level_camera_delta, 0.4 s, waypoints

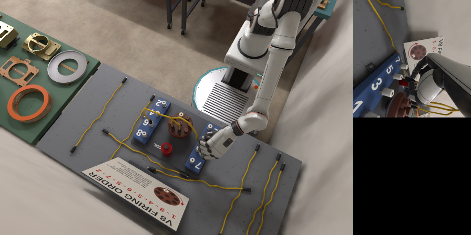R 104 994 260, -67 69 29, -40 -1 -92, 1, tips 24 50 154, 27 81 156, 9 64 89, -14 61 79, -31 59 72. Base. Camera 1129, -1 93 37, 100 1 0

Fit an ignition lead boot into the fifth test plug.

R484511498500500500499t502515493i502486493m500500500r500500500l501500500 B500500500
